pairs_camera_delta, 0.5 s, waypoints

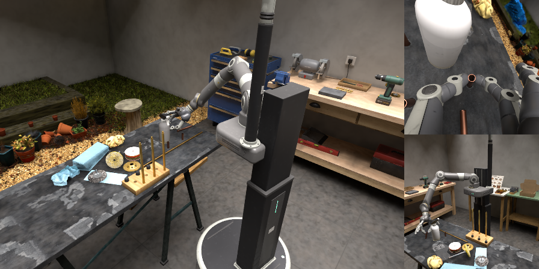R -223 -58 1976, -75 64 19, -48 -71 51, 9, tips 0 -18 175, 30 95 176, 0 15 177, -30 94 176. Base. Camera 1024, 3 -86 -51

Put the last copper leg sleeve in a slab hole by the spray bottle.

position x=-8 y=-3 z=+14 rotation rx=-10.1 ry=+3.0 rz=-5.6 grip=-9 thumb thumb_x=+0 thumb_y=+12 thumb_z=-5 index index_x=+0 index_y=+0 index_z=+0 middle middle_x=+0 middle_y=-19 middle_z=-9 ring ring_x=+0 ring_y=+0 ring_z=+0 | base forward=+0 left=+0 turn_left=+0.0
